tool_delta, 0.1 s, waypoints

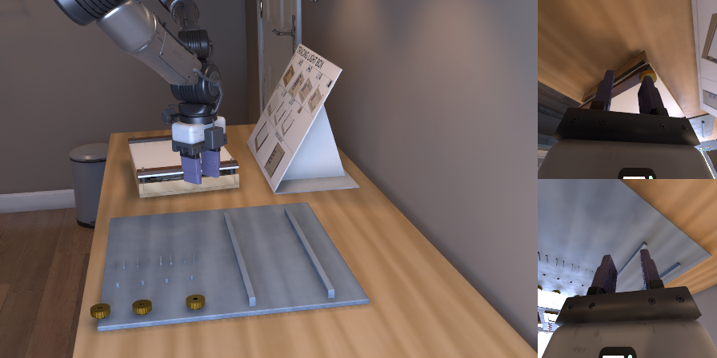R -138 413 1309, 0 100 0, 62 0 78, 38. L -192 414 1828, 2 100 -3, 83 -4 -56, 39. Base. Camera 521, -1 31 95, 100 3 0

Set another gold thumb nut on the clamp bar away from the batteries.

R479476500500500506500 L499522503499500500500 B500499500
